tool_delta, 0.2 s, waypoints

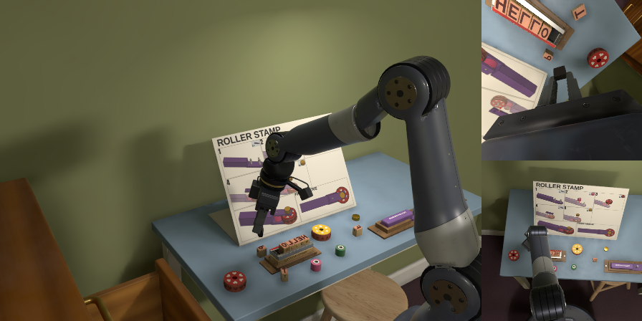R 40 632 979, -26 96 4, -13 1 -99, 20. Base. Camera 743, 0 42 91, 100 0 0

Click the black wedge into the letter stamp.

R519502495487497471480 B500500500
